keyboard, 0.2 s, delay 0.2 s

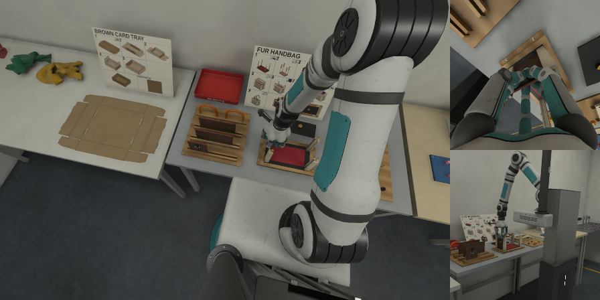R 207 826 393, -2 100 0, 98 2 -22, 12, tips 0 -9 146, 14 -5 148, 9 14 146, -8 14 146, -14 -6 148. Base. Camera 937, 0 92 39, 100 0 0

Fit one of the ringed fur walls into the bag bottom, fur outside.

> z25 thumb 0 -4 1 index 2 -1 -1 middle 2 3 0 ring -2 2 0 little -2 -1 0
